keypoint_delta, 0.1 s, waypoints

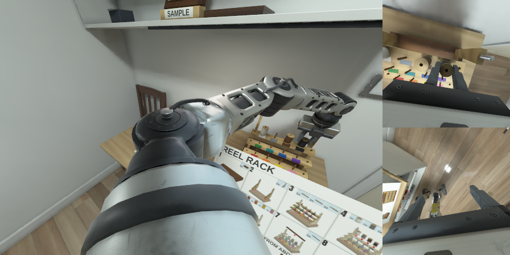R 395 298 -336, 0 100 0, 17 0 -99, 110. L 512 393 425, 14 97 21, 82 0 -57, 29. Base. Head 80 37. Camera 562, 0 60 80, 100 0 0

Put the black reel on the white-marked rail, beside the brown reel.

R500500500 L498505499480500518528500486 B500500500 E500500
